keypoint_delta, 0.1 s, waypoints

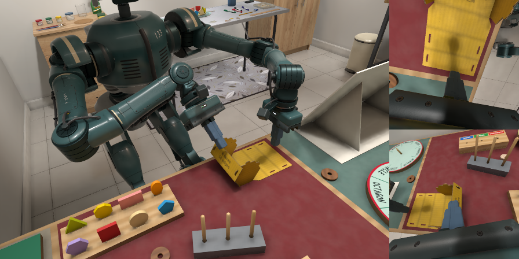R 41 450 530, 48 69 -55, -77 2 -64, 0. L 209 517 609, -4 100 -2, -44 0 90, 0. Base. Camera 554, -4 60 80, 100 6 0

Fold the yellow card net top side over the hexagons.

R511502506488505493486505495 L509511505512500512516500504 B500500500
